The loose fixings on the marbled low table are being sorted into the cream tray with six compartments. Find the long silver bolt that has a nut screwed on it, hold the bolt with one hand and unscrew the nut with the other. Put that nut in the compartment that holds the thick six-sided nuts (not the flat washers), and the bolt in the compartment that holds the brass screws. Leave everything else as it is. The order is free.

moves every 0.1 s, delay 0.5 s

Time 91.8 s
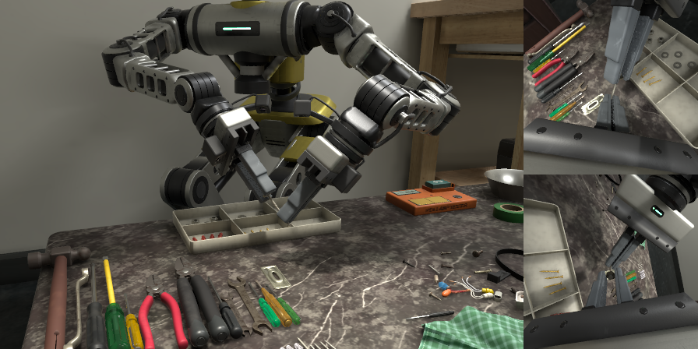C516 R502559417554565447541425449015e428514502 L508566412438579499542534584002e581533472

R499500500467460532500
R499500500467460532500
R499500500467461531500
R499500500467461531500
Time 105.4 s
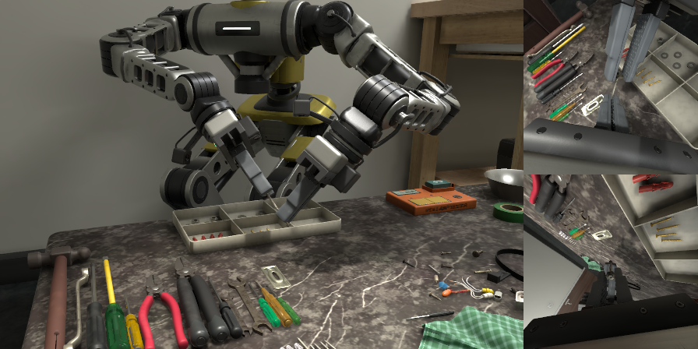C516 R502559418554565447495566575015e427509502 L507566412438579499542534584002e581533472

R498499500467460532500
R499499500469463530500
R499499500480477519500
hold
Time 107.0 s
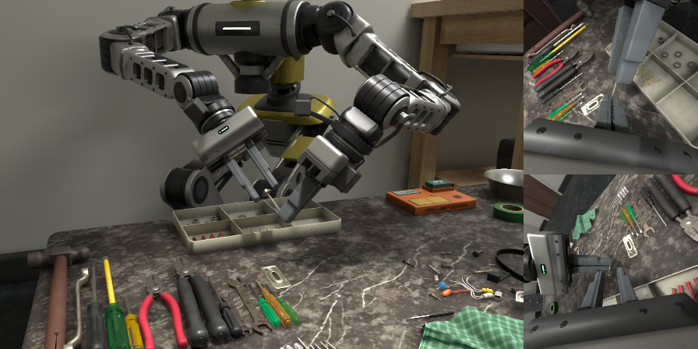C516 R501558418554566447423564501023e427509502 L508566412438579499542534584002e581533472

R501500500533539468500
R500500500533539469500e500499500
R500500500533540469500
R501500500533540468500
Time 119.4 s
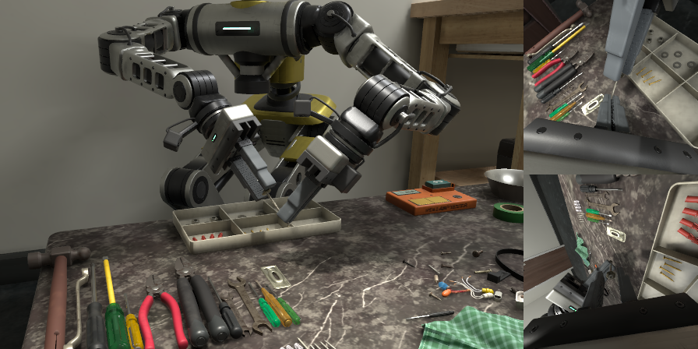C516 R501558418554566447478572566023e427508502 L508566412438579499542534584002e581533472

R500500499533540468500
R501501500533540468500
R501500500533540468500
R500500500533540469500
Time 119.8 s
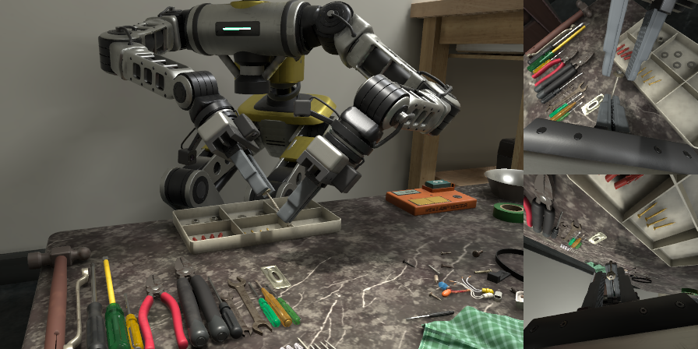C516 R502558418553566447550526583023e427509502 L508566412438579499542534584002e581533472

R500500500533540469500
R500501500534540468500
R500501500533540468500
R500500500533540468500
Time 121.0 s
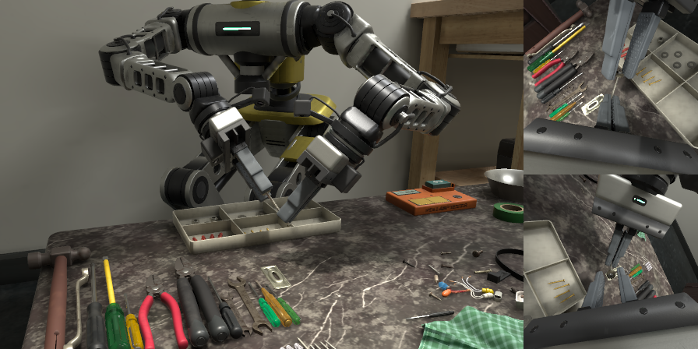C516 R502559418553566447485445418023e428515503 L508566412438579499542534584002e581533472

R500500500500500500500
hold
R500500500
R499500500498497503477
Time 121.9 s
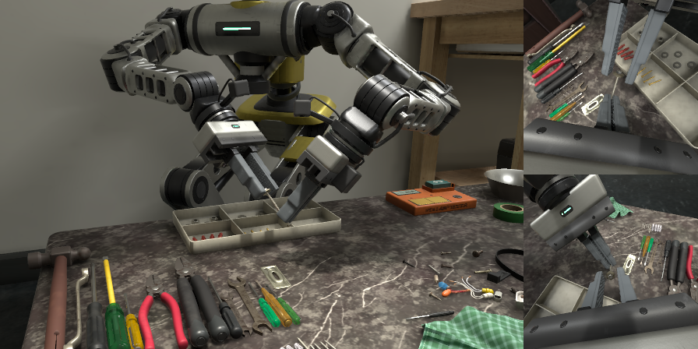C516 R502559418554565447438489423020e428517503 L508566412438579499542534584002e581533472

R500500500467460532500
R500500501467460532500
R499500501467460531500
R499500501467460531500
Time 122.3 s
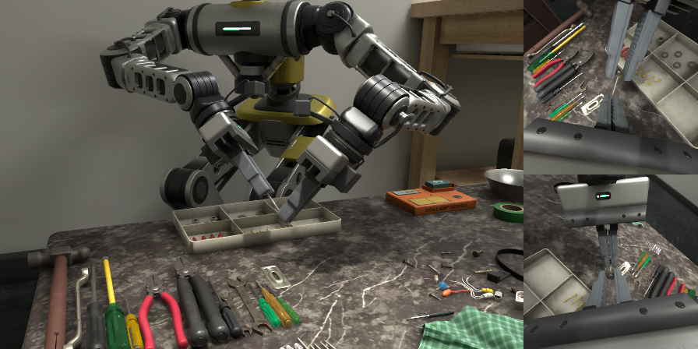C516 R502559418554565447487444418013e427514503 L508566412438579499542534584002e581533472

R499500500467461532500
R499500501467461532500
R499500501467460532500
R499500501467460532500
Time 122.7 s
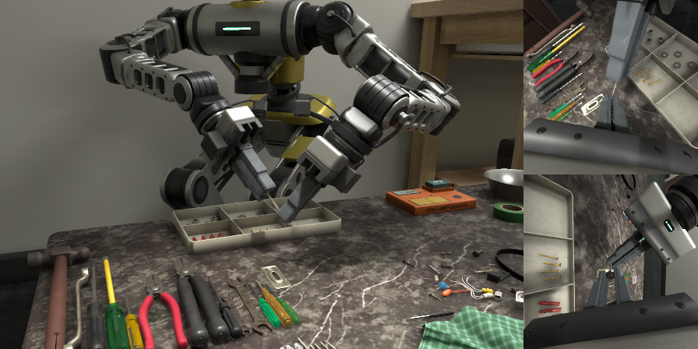C516 R502559418554566447557426466013e427512502 L508566412438579499542534584002e581533472

R499500501467460532500
R499500501468460532500
R499500500468460532500
R499500500467460532500
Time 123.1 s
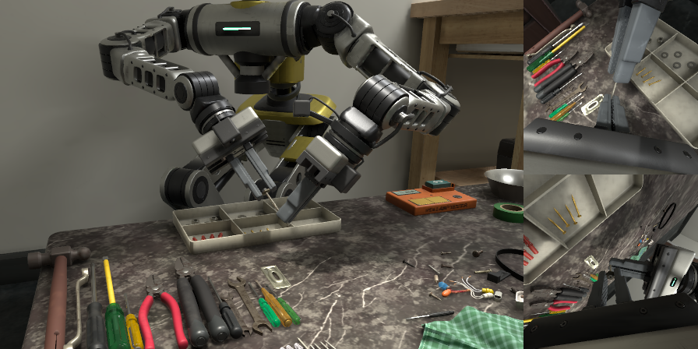C516 R502558418554565447584463539013e427511502 L507566412438579499542534584002e581533472

R498500501467460532500
R498500501467461532500
R498500500468461532500
R498500500468460532500
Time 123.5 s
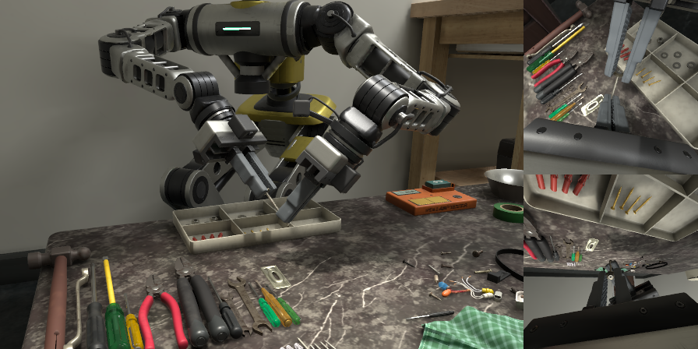C516 R502558418554566447548528583013e427509502 L507566412438579499542534584002e581533472

R498499500467460532500
R498499500467461532500
R498499500467461532500
R499499500467460532500
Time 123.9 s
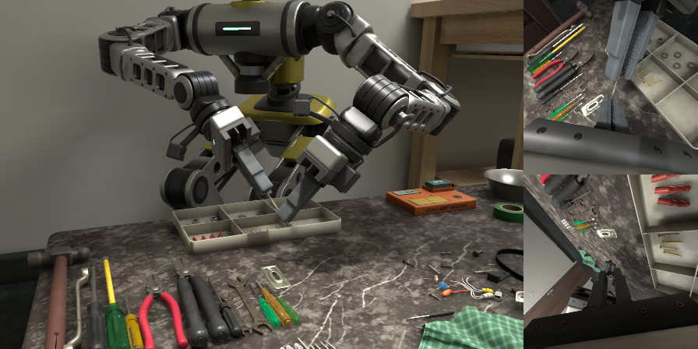C516 R502558418554565447476573565013e427508502 L507566412438579499542534584002e581533472

R499499500469463530500
R499499500481477519500
R499499500493491507500
hold
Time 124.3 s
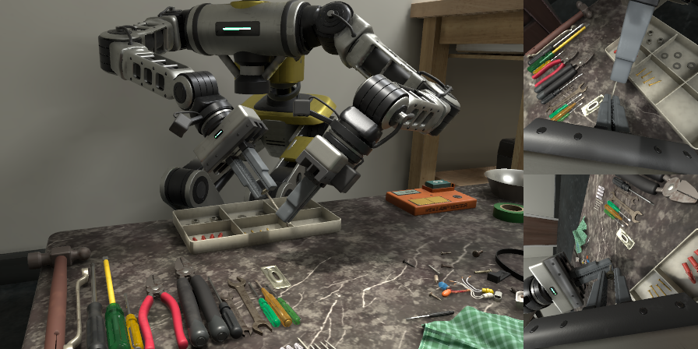C516 R502558418554566447422563498013e427508502 L507566412438579499542534584002e581533472

hold
R499499500514517487510
R499499500527533474500
R499499500533540468500
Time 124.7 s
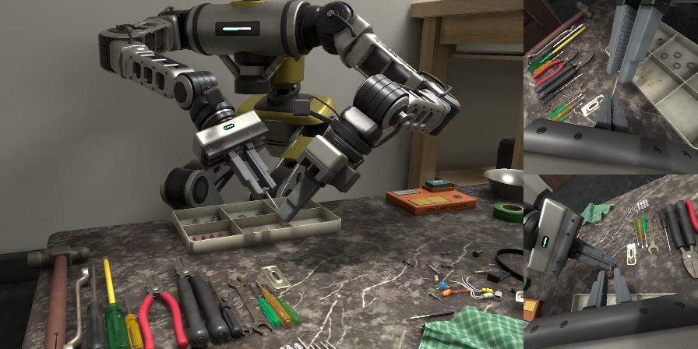C516 R502558418553566447418524447013e427508501 L507566412438579499542534584002e581533472

R500500501534540468500
R500500500533540468500
R500500500533540468500
R500500500533540468500e500499500
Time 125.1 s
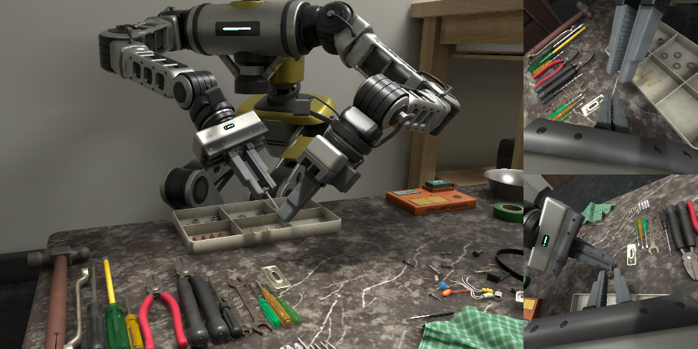C516 R502558418554566447416539464023e427508502 L508566412438579499542534584002e581533472

R500500500533540468500
R501500500533540469500
R501501500533540469500
R500500500533540468500
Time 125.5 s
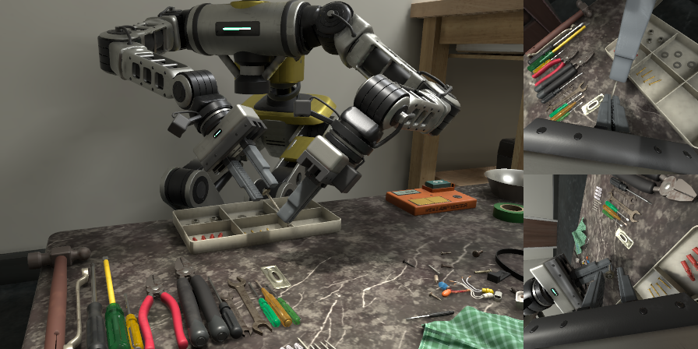C516 R501558418554566447445575537023e426509502 L508566412438579499542534584002e581533472

R500500500533540468500
R500501500533539468500
R501500499533539468500
R500500499533540469500e500498500
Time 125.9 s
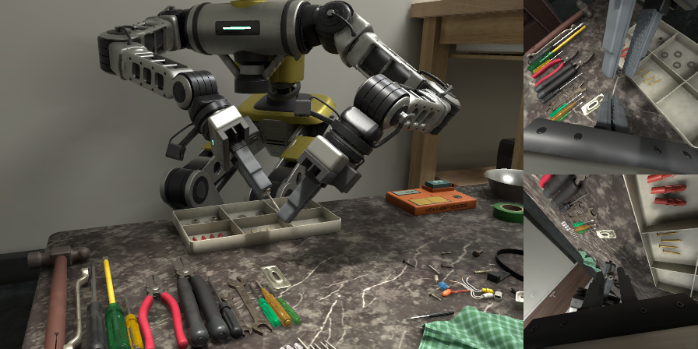C516 R501558418553566447516554583023e427509502 L508566412438579499542534584002e581533472

R500500500533540469500
R500500500533540469500
R500500500533540468500
R501500500533540468500
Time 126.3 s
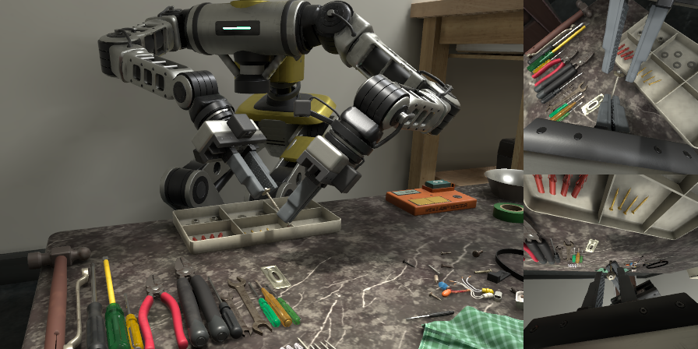C516 R502558418554565447574492567023e427511502 L508566412438579499542534584002e581533472

R500501500533540468500
R500500500533540469500
R500500500533539469500
R501500500533539468500
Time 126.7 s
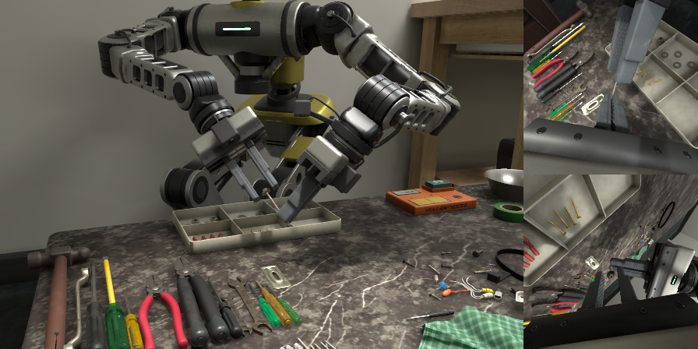C516 R502558418554566447578437501023e427511502 L508566412438579499542534584002e581533472

R500501500533540468500
R500500500533540468500
R500500500531537471500
R500501500520523482500
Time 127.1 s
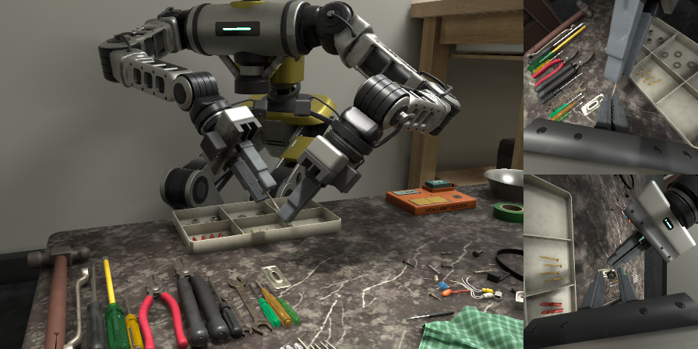C516 R502558418553566447523428434023e427513503 L508566412438579499542534584002e581533472

R501500500508509493500
hold
hold
R499500500486483513477
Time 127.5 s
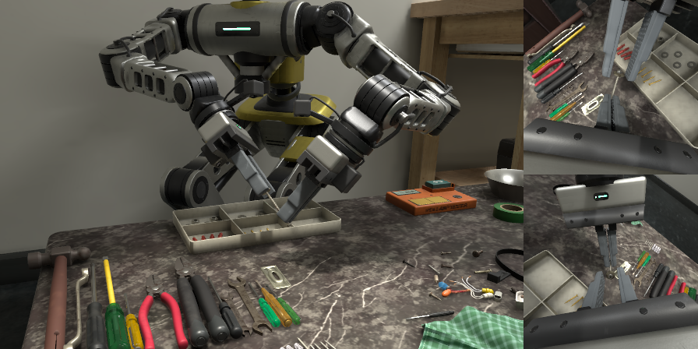C516 R502559418554565447451473417023e427516503 L508566412438579499542534584002e581533472

R499500500472467526500
R500500500467461531500
R500500500467460532500
R500500500467460532500
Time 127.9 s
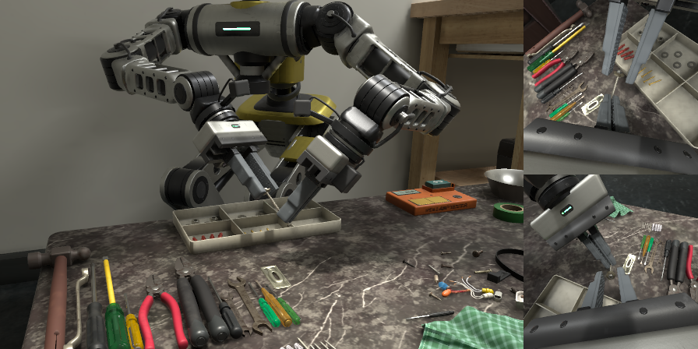C516 R502559418554566447438489423023e428516503 L508566412438579499542534584002e581533472

R500499500467460532500
R499499501467460531500
R499500501467460531500
R499500500467460531500
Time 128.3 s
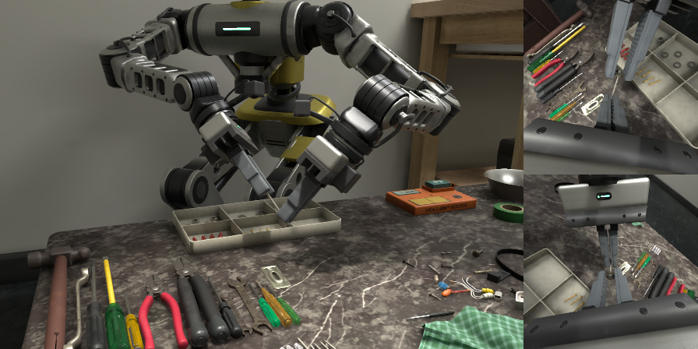C516 R502559418554566447488444418015e427514503 L508566412439579499542534584002e581533472

R500500500467460532500
R499500501466460532500
R499500501467460532500
R499500501467460532500
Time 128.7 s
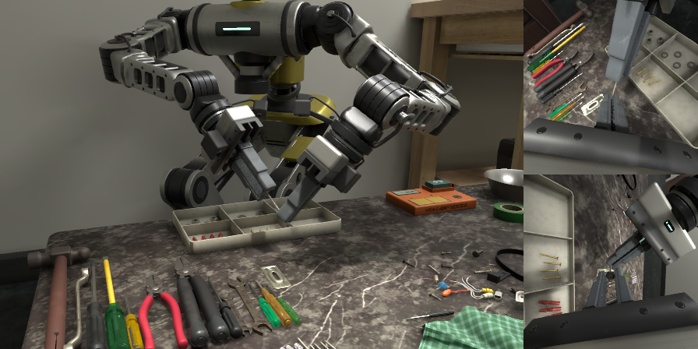C516 R502558418554566447558426466015e427512502 L507566412438579499542534584002e581533472

R499500501467460531500
R499500501467460531500
R498500500467460532500
R498499500467460532500
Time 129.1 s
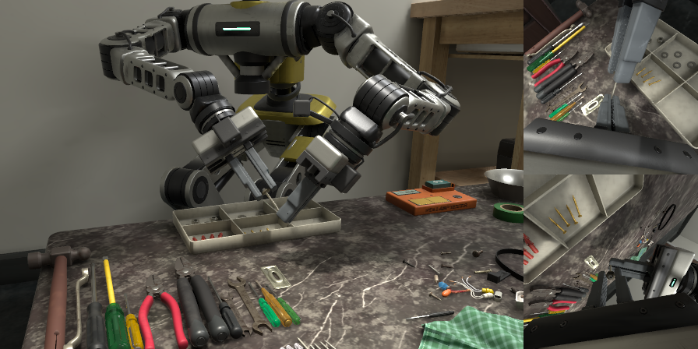C516 R502558418554565447584463540015e427510502 L507566412438579499542534584002e581533472

R498500501467461532500
R498500501467461532500
R498500501468460532500
R498499500468460532500
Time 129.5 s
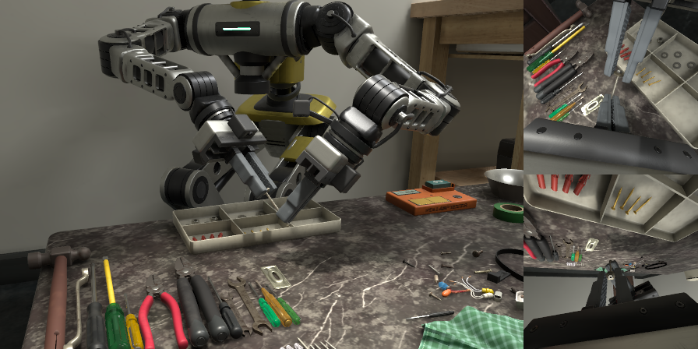C516 R502558418554565447547529583015e427509502 L507566412439579499542534584002e581533472

R498499500467460532500
R499499500467460532500
R498499500467461532500
R498499500467461532500
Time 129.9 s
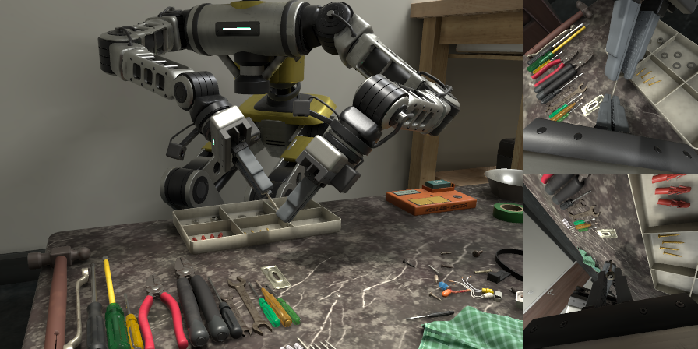C516 R502558418554565447475573564015e427508502 L507566412438579499542534584002e581533472

R498499501469463530500
R499499500481476519500
R499499500493491507500
hold
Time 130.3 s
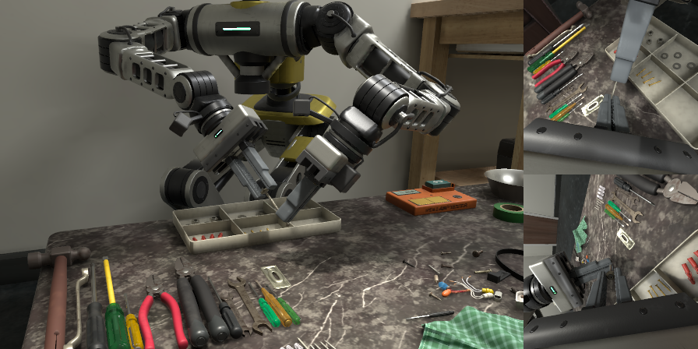C516 R502558418554566447422562497015e427508502 L507566412438579499542534584002e581533472

hold
R499499500514517487510
R499499500527533474508
R499500501533540468500
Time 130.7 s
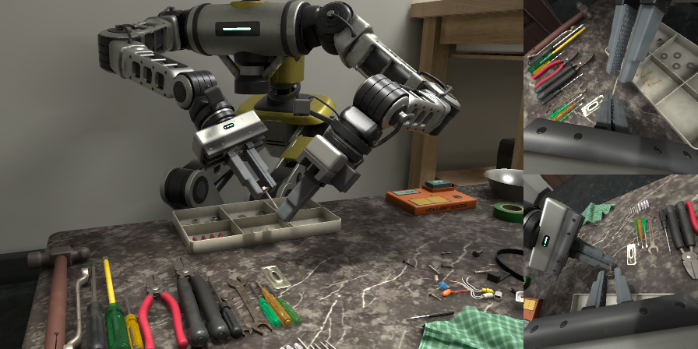C516 R502558418554566447419523446015e427508501 L507566412438578499542534584002e581533472

R500500501534540468500e500500500
R500500500533540468500
R500500499533540468500
R500501500533540468500
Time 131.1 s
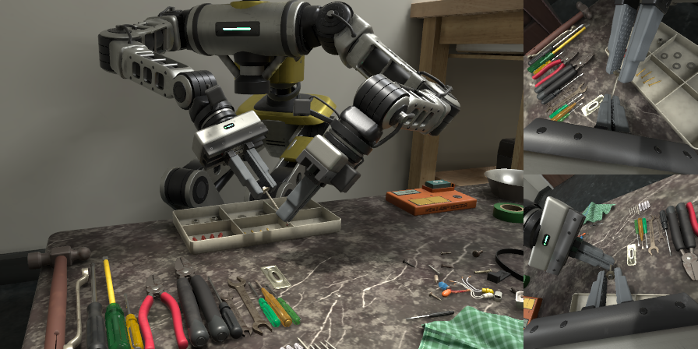C516 R501558418554566447416539463025e426508502 L508566412438579499542534584002e581533472

R500500500533540469500
R500500500533540469500
R501500500533540468500e500499500
R501500500533540468500
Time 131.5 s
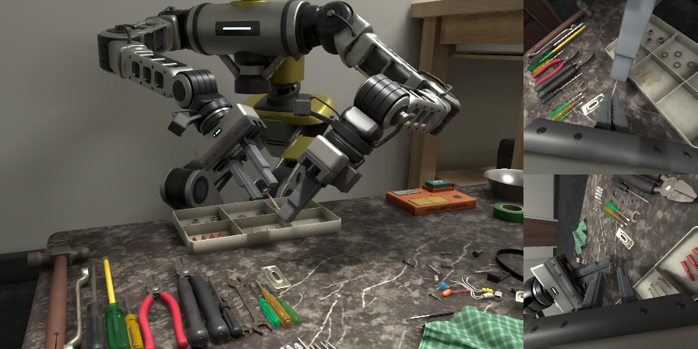C516 R501558418554565447445575536023e426508502 L508566412438579499542534584002e581533472

R500500500533539468500
R500500499533540468500
R500501499533540468500
R501501500533540468500
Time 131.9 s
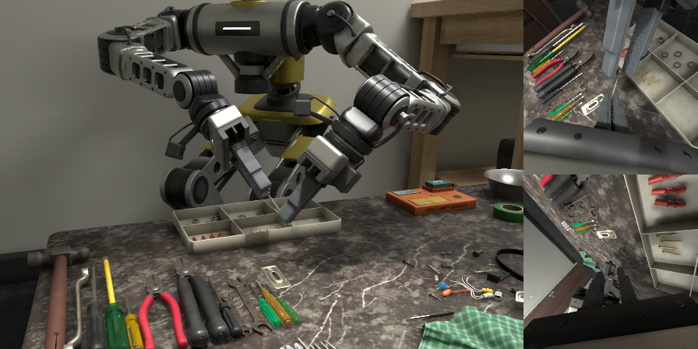C516 R501558418553566447515554583023e426508502 L508566412438579499542534584002e581533472

R500500500533540469500
R500499500533540469500
R500500500533540468500
R500501500533540468500
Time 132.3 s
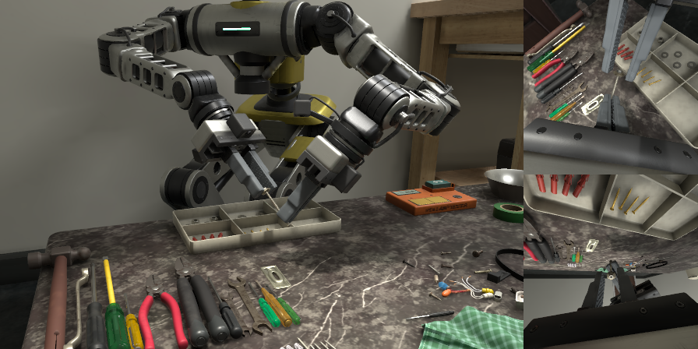C516 R501558418554566447574493567023e427510502 L508566412438579499542534584002e581533472

R500501500533539468500
R501500500533539469500e502502500
R500500500533540469500
R501500500533540469500
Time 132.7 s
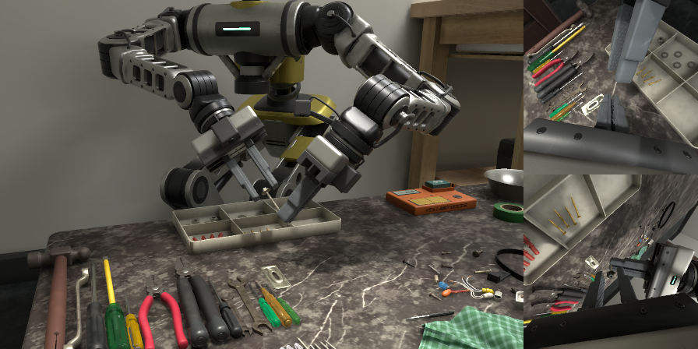C516 R502558418554566447578437501023e427511502 L508566412438579499542534584002e581533472

R500501500533540468500
R500500500533540468500
R500500500531537470500
R500500500520523481500
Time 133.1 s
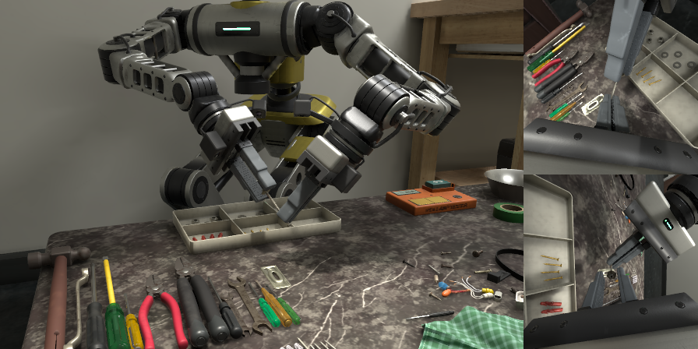C516 R502558418554566447524428435023e427513503 L508566412438579499542534584002e581533472

R500500500508509493500
hold
hold
R500500500486483513477
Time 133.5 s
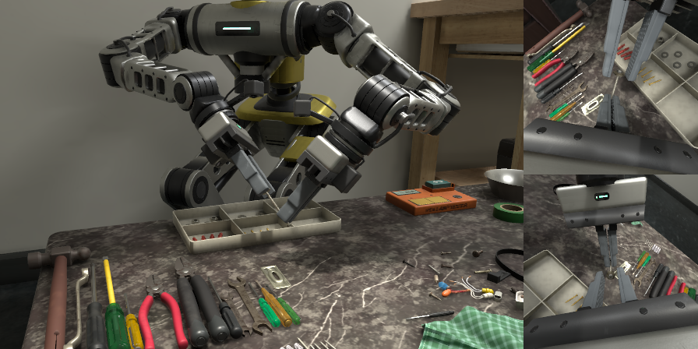C516 R502559418554566447452472417023e427516503 L508566412438579499542534584002e581533472

R500500500472467526500
R500500500467461531500
R500500500467460532500
R500500500467460532500
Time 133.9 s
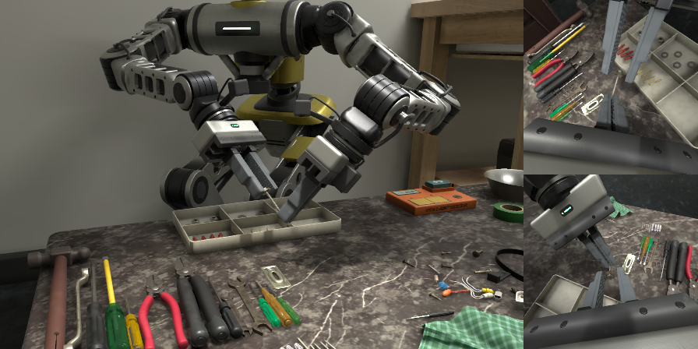C516 R502559418554566447438489423023e428516503 L508566412438579499542534584002e581533472

R500500500467460532500
R500500501467460531500
R500500501467460531500
R500500501467460532500
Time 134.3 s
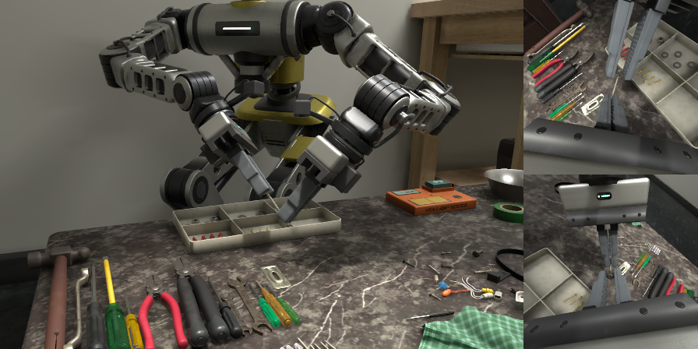C516 R502559418554566447488444418013e427514503 L508566412438579499542534584002e581533472

R500500501467460532500
R499500501467460532500
R499500501467460531500
R499500501467460532500
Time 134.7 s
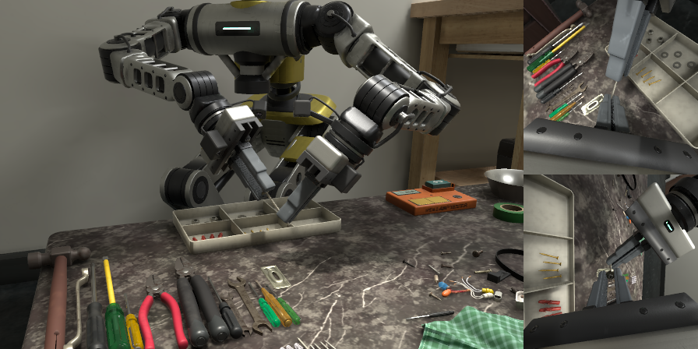C516 R502558418554565447558425467013e427512502 L508566412439579499542534584002e581533472

R499500501467460532500
R499500500467460532500
R499500500468461532500
R498500500467461532500
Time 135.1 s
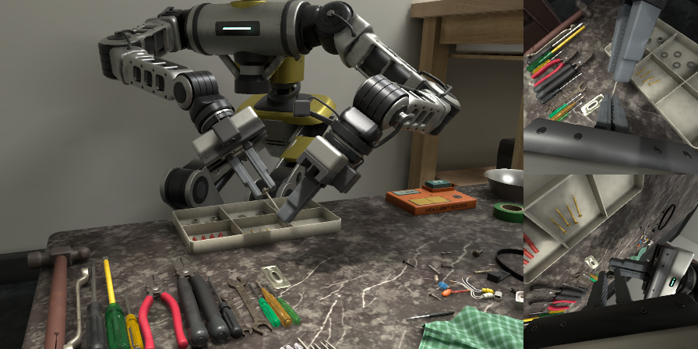C516 R502558418554565447584464540013e427510502 L507566412438579499542534584002e581533472

R498500501467460532500
R498500501467460532500
R498500500468460532500
R498500500468460532500
